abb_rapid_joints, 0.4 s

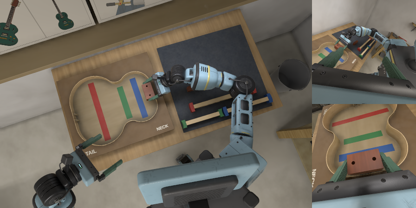R joints 87 57 -69 99 -77 49 -37, 562 -203 92, 30 68 -67, 91 -41 0, 84. L joints 108 32 -32 96 -58 85 -4, 430 90 477, -10 -90 -42, -97 0 23, 110. Torso joints 438. Base. Camera 337 -48 1271, 12 -11 -99, -69 -73 0
T_ROB_R: MoveAbsJ [87.5,57.0,-69.5,98.9,-77.5,49.1,-36.6], vmax, fine, tool0;
T_ROB_R: g_MoveTo 83.7;
T_ROB_L: MoveAbsJ [107.9,32.4,-31.9,96.3,-57.8,85.5,-4.3], vmax, fine, tool0;
T_ROB_L: g_MoveTo 110.0;
Set_torso [437.7];
Set_base [0.0,0.0,0.0];

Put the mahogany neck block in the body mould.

T_ROB_R: MoveAbsJ [86.0,56.5,-69.8,98.0,-77.8,48.0,-37.8], vmax, fine, tool0;
T_ROB_R: g_MoveTo 73.7;
T_ROB_L: MoveAbsJ [108.0,32.3,-32.0,96.1,-57.8,85.5,-4.4], vmax, fine, tool0;
Set_base [0.1,0.0,0.0];
